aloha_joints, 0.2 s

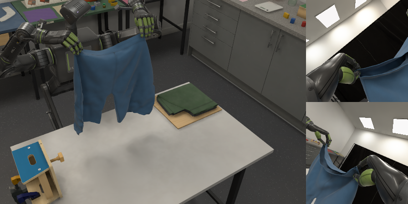R joints 120 46 -65 73 114 -60 -2, 525 -166 599, 41 56 -72, 54 49 68, 0, tips 17 45 122, 21 60 126, 5 56 125, -12 52 122, -27 54 109. L joints 120 41 -60 90 69 -74 34, 531 159 591, 63 -19 -75, -71 23 -66, 0, tips 16 -48 121, 23 -59 126, 4 -54 124, -12 -51 122, -27 -53 109. Torso joints 319. Base. Camera 1728 -629 1315, -64 46 -62, 56 83 5
[2.094, 0.714, -1.043, 1.569, 1.209, -1.295, 0.597, 0.00, 0.016, -0.048, 0.121, 0.023, -0.059, 0.126, 0.004, -0.054, 0.124, -0.012, -0.051, 0.122, -0.027, -0.053, 0.109, 2.098, 0.799, -1.135, 1.276, 1.994, -1.048, -0.041, 0.00, 0.017, 0.045, 0.122, 0.021, 0.060, 0.126, 0.005, 0.056, 0.125, -0.012, 0.052, 0.122, -0.027, 0.054, 0.109, 0.319, 0.000, 0.000, 0.000]

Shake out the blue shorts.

[2.094, 0.714, -1.042, 1.569, 1.209, -1.296, 0.596, 0.00, 0.019, -0.068, 0.110, 0.020, -0.040, 0.118, 0.004, -0.050, 0.121, -0.012, -0.051, 0.122, -0.027, -0.053, 0.109, 2.099, 0.799, -1.135, 1.275, 1.994, -1.049, -0.041, 0.00, 0.019, 0.068, 0.110, 0.020, 0.041, 0.119, 0.004, 0.050, 0.122, -0.012, 0.052, 0.122, -0.027, 0.054, 0.109, 0.319, 0.000, 0.000, 0.000]
